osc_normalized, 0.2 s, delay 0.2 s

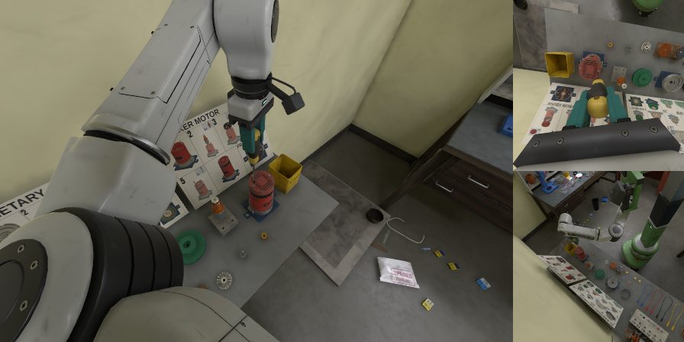R 834 162 355, 0 -1 -100, -82 57 0, 31. Base. Head -6 52. Camera 517 187 650, 61 -6 -79, -10 -99 0

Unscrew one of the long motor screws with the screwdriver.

[0.001, 0.001, -0.002, -0.001, -0.002, -0.686, 0.54, 0.000, 0.000, 0.000, 0.000, 0.000]
